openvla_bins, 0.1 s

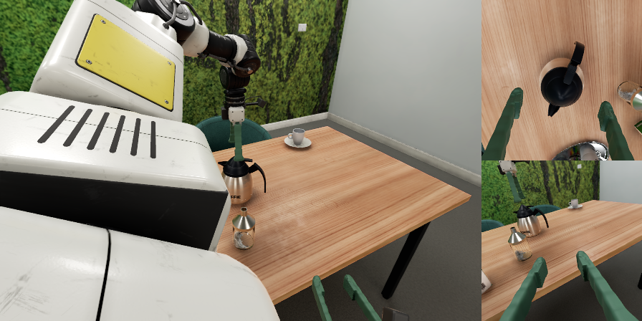R 191 258 513, -3 -28 96, 100 -1 3, 50. L -18 -43 886, 0 86 51, 16 50 -85, 124. Camera 1360, 0 -86 -50

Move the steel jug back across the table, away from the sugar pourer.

128 128 128 128 128 128 103 128 121 123 128 128 128 255
